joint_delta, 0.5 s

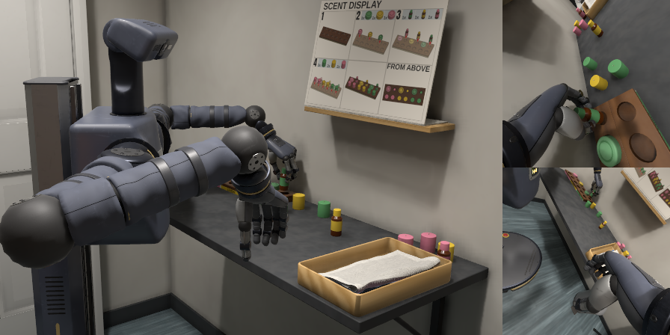R joints 83 105 -63 131 128 -75 -39, 304 -323 973, 0 0 -100, 39 92 0, 62, tips 15 9 125, 21 85 125, 4 85 126, -13 86 122, -27 88 109. L joints 107 93 -106 96 108 -56 -53, 479 505 878, 17 17 -97, -69 72 0, 23, tips 16 -29 124, 24 -66 125, 6 -67 125, -10 -43 56, -22 -41 51. Torso joints 570. Base. Camera 217 -1249 1342, 8 97 -24, 100 -8 1

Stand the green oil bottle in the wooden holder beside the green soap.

R500500500500500500500501t500500500i500500500m500500500r500500500l500500500 L493497495495504511493486t500487497i499506498m500507498r500500500l500500500 B500500500
